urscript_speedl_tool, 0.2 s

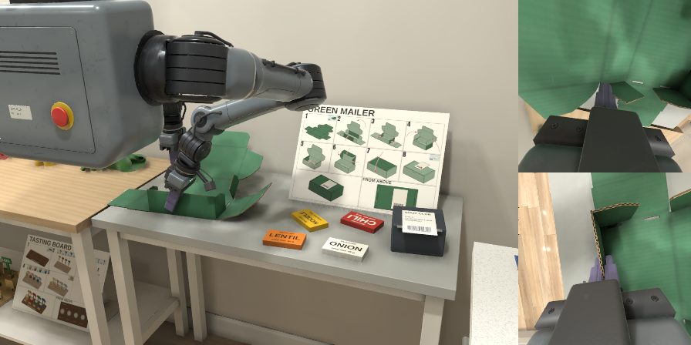R -269 584 1241, -42 90 14, 32 0 95, 7. L -280 541 1434, 1 100 5, -33 5 -94, 0. Base. Camera 616, -1 37 93, 100 3 0

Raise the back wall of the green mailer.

speedl(in_tool([0.000, 0.000, 0.000, 0.00, 0.00, 0.00]), a=5) # right
rq_move(255) # right
speedl(in_tool([-0.003, 0.082, -0.035, 0.56, 0.03, 0.04]), a=5) # left
rq_move(255) # left
set_base([0.000, 0.000, 0.00])
